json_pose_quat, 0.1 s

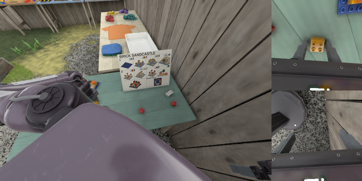R 315 -266 286, 0 0 -100, 70 -71 0, 110. L 157 496 19, 0 0 -100, 96 29 0, 45. Base. Head 39 55. Camera 108 46 660, 44 36 -82, 63 -78 0
{"right": {"position": [0.315, -0.266, 0.286], "rotation": [0.000, -0.925, -0.381, -0.001], "gripper": 0.110}, "left": {"position": [0.157, 0.496, 0.019], "rotation": [0.000, 0.594, 0.804, 0.000], "gripper": 0.045}, "base": [0.000, 0.000, 0.000], "head": [0.684, 0.967]}

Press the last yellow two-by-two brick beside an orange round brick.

{"left": {"position": [0.157, 0.495, 0.020], "gripper": 0.005}, "head": [0.682, 0.967]}
